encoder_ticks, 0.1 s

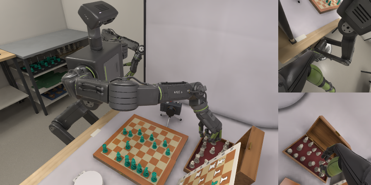R joints 106 25 -115 81 75 -66 72, 608 -149 879, -10 -6 -99, 97 -22 -8, 21, tips 15 30 123, 24 66 125, 6 65 125, -10 40 65, -21 39 59. L joints 85 137 -107 137 111 -99 -20, -15 347 855, -85 -20 -48, -49 63 60, 96, tips 15 12 123, 21 -106 124, 4 -106 125, -13 -107 122, -28 -104 102. Torso joints 319. Base. Camera 527 -740 1453, -30 78 -55, 94 35 -1
3258,2334,738,2968,2901,1292,2869,21,15,30,123,24,66,125,6,65,125,-10,40,65,-21,39,59,3017,3604,833,3606,3315,927,1823,96,15,12,123,21,-106,124,4,-106,125,-13,-107,122,-28,-104,102,319,0,0,2048

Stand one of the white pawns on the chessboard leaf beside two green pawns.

3245,2352,750,2967,2899,1354,2768,22,15,28,124,24,65,126,6,65,126,-10,40,66,-21,40,59,3017,3604,833,3606,3316,926,1824,96,15,12,123,21,-106,124,4,-106,125,-13,-107,122,-28,-104,102,319,0,0,2048
